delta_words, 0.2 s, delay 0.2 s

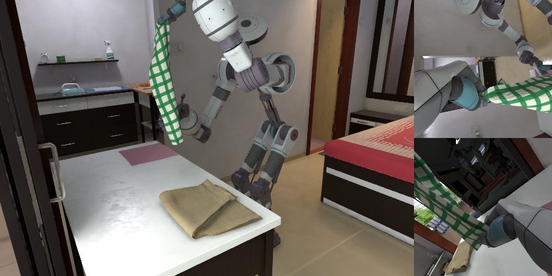R -169 357 1330, 41 20 -89, -91 0 -42, 0, tips 22 48 155, 30 65 156, 6 63 155. L -178 -105 1283, -77 61 18, -22 0 -98, 0, tips 19 -48 154, 31 -63 155, 8 -62 155. Base. Camera 1394, -1 30 95, 100 3 0

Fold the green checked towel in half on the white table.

R right 0t504541481i498472487m501488493 L right 0t507461482i497525488m499513493 B500500500
